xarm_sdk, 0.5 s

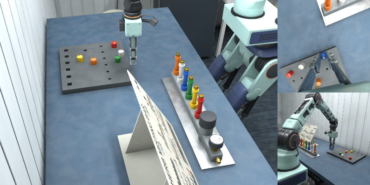R 593 170 88, 1 0 -100, 10 99 0, 24. Base. Camera 794 1314 834, -15 -77 -62, -98 20 -1
arm.set_servo_cartesian([593.3, 170.5, 87.6, 179.8, 0.8, 174.1])
arm.set_gripper_position(146)
base.move(0.0, 0.0, 0.0)

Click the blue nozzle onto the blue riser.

arm.set_servo_cartesian([519.8, 251.8, 131.2, 179.8, 0.5, 176.6])
arm.set_gripper_position(0)
base.move(-0.1, 0.2, 0.0)
